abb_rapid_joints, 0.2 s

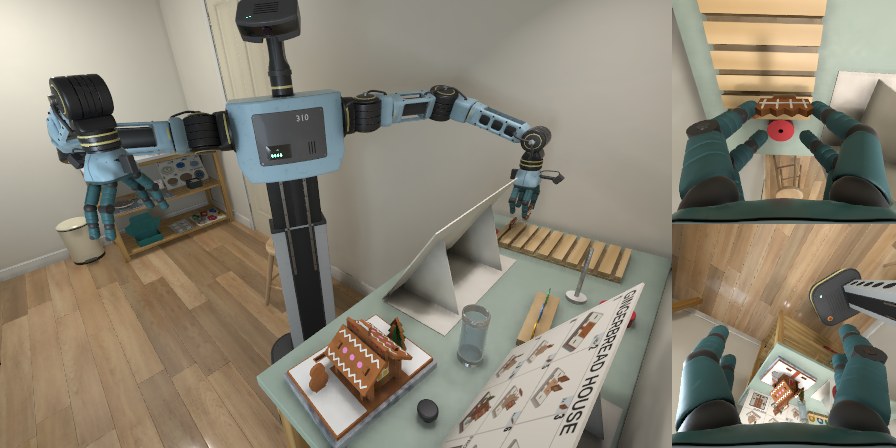R joints 110 81 -87 115 103 -109 -114, 382 -359 363, 0 0 -100, -86 50 0, 112, tips 19 -66 131, 19 66 131, -19 66 131, -19 -66 131. L joints 83 103 -104 71 -81 71 -92, 262 689 131, 0 0 -100, 51 -86 0, 52, tips 19 34 131, 19 -34 131, -19 -27 130, -19 26 130. Torso joints 813. Base. Camera 1040 -96 606, -87 19 -45, 25 96 -8
T_ROB_R: MoveAbsJ [109.8,81.5,-86.6,114.8,102.7,-109.5,-114.1], vmax, fine, tool0;
T_ROB_R: g_MoveTo 111.7;
T_ROB_R: Set_thumb [18.6,-65.9,131.1];
T_ROB_R: Set_index [18.6,65.8,131.2];
T_ROB_R: Set_middle [-18.6,65.7,131.2];
T_ROB_R: Set_ring [-18.6,-65.7,131.2];
T_ROB_L: MoveAbsJ [82.8,102.8,-104.2,71.5,-81.2,70.6,-92.1], vmax, fine, tool0;
T_ROB_L: g_MoveTo 52.0;
T_ROB_L: Set_thumb [18.6,34.1,131.2];
T_ROB_L: Set_index [18.6,-34.1,131.1];
T_ROB_L: Set_middle [-18.6,-26.5,130.3];
T_ROB_L: Set_ring [-18.6,26.3,130.4];
Set_torso [813.2];
Set_base [0.0,0.0,0.0];

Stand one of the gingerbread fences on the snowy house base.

T_ROB_R: MoveAbsJ [109.8,81.5,-86.6,114.8,102.8,-109.5,-114.2], vmax, fine, tool0;
T_ROB_R: Set_thumb [18.6,-65.8,131.2];
T_ROB_R: Set_index [18.6,65.7,131.2];
T_ROB_L: MoveAbsJ [84.6,91.1,-98.1,59.0,-82.9,78.1,-92.4], vmax, fine, tool0;
T_ROB_L: g_MoveTo 37.0;
T_ROB_L: Set_thumb [18.6,29.1,130.2];
T_ROB_L: Set_index [18.6,-26.1,130.1];
T_ROB_L: Set_middle [-18.6,-27.5,130.3];
T_ROB_L: Set_ring [-18.6,27.3,130.4];
Set_base [-0.1,0.0,0.0];
